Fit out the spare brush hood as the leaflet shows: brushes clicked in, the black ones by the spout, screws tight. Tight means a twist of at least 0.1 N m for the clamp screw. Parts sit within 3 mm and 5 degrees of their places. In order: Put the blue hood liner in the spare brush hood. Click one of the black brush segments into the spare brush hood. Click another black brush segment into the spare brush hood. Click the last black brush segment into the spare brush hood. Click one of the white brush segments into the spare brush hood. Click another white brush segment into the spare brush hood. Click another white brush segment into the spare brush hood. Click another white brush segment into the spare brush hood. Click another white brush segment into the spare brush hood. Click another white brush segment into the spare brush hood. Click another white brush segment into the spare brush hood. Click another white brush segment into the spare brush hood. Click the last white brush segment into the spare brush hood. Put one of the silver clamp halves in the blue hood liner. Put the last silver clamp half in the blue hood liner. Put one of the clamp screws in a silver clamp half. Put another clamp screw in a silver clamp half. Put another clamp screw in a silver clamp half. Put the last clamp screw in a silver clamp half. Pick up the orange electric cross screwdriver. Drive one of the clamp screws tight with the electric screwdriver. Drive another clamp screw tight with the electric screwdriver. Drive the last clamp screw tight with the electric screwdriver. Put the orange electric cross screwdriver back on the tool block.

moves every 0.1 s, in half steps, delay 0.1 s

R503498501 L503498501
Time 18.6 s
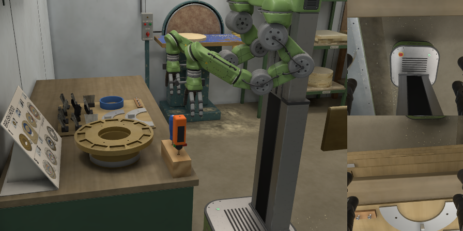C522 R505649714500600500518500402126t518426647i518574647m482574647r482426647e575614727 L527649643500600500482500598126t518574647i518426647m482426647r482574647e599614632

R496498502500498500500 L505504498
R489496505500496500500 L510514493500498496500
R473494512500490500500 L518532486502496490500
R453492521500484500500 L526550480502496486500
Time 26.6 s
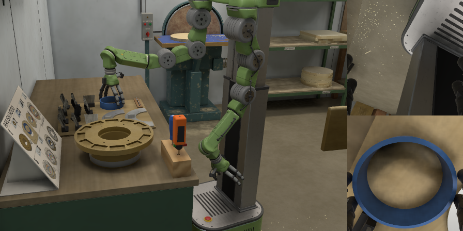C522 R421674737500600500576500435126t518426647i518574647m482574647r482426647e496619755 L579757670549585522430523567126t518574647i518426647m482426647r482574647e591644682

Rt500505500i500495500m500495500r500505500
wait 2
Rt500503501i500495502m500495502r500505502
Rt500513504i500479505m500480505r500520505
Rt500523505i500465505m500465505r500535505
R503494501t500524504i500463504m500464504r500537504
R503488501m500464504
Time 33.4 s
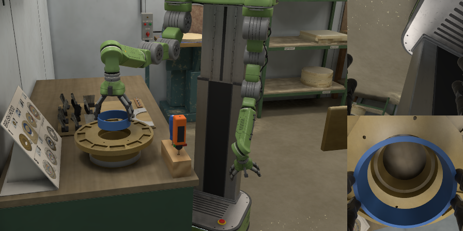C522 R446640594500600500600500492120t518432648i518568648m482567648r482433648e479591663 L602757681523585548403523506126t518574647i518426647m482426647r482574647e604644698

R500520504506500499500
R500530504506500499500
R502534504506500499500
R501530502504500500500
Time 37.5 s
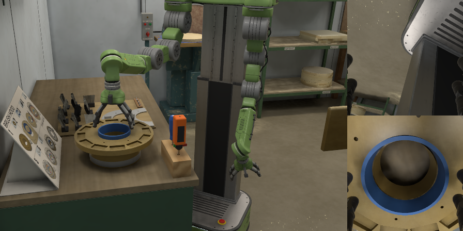C522 R446649594500600499600500492126t518426647i518573647m482573647r482427647e479597664 L602757681523585548403523506126t518574647i518426647m482426647r482574647e604644698

R478478534499484507500t500511500i500488500m500489500r500512500
R461474550499472512500t500509500i500489500m500489500r500511500
R442474572499460518500t500507500i500489500m500489500r500511500
R430474588501450522500t500506500i500489500m500489500r500511500
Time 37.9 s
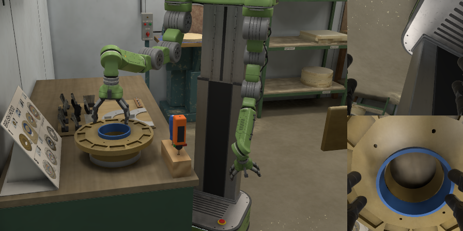C522 R441645600495600498600506505106t518438647i518560647m482561647r482440647e479599669 L602757681523585548403523506126t518574647i518426647m482426647r482574647e604644698

R420482601504442524500t500506500i500489500m500489500r500511500
R414490606508440527500t500506500i500489500m500489500r500511500
R412496607511440530500t500507500i500495500m500496500r500504500
R414500606512440532500t500508500i500495500m500496500r500504500
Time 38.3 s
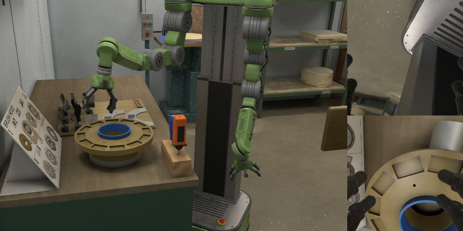C522 R424641620479598493588522543086t518446647i518547647m482548647r482452647e479605684 L602757682523585548403523506126t518574647i518426647m482426647r482574647e604644698

R414502606517440532500t500509500i500498500m500497500r500502500e509528570
R414506606518442531500t500501500i500492500m500493500r500508500e510526566
R414508606521444532500t500511498i500476496m500476496r500524496e511528563
R415512608522444534500t500501500i500501500m500499500r500500499e512530560
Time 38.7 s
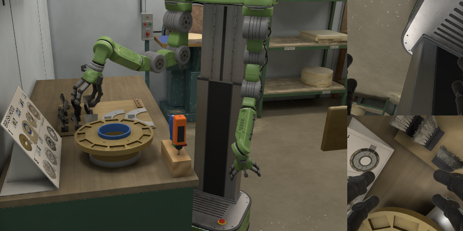C522 R405641642461592490554532578072t518455647i518543647m482543647r482457647e481611699 L602757681523585548403523506126t518574647i518426647m482426647r482574647e603644698

R414512606524446535500t500502499i500506500m500505500r500494500
R416518606526448534500
R419524602528452533500t500499500i500506500
R424530595528456533500
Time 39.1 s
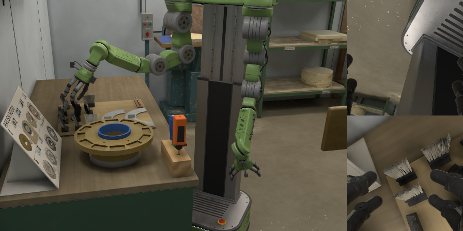C522 R386644665445583486511524597067t518457646i518541647m482541647r482459646e483617711 L602757682523585548403523506126t518574647i518426647m482426647r482574647e604644698

R436530581525464531500
R451528566521472523500
R467522543514482516500
R480514524509490509500
